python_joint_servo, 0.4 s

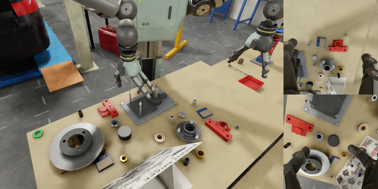R joints 125 36 -120 129 -66 17 124, 412 -162 243, -1 0 -100, 58 82 0, 79, tips 0 -54 145, 23 102 129, 0 43 146, -23 102 129. L joints 154 59 -144 125 -80 25 -13, 413 361 316, 0 2 -100, 91 41 0, 126, tips 0 76 145, 23 -74 147, 0 -74 147, -23 -74 147. Torso joints 797. Base. Camera 968 -192 707, -73 11 -67, 14 99 1
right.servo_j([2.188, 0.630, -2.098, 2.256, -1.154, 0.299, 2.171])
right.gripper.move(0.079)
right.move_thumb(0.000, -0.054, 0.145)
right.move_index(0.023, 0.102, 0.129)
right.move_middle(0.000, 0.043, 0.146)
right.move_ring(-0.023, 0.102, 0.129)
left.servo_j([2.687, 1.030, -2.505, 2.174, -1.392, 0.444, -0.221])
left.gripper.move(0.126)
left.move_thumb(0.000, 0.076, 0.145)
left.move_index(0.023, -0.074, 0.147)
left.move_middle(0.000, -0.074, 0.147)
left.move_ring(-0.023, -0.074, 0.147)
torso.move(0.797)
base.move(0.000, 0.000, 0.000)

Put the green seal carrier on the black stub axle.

right.servo_j([2.182, 0.899, -2.269, 2.255, -1.190, 0.166, 2.175])
right.gripper.move(0.060)
right.move_thumb(0.000, -0.040, 0.144)
right.move_index(0.023, 0.103, 0.130)
right.move_middle(0.000, 0.037, 0.146)
right.move_ring(-0.023, 0.103, 0.130)
left.servo_j([2.684, 1.030, -2.506, 2.174, -1.391, 0.441, -0.220])
torso.move(0.799)
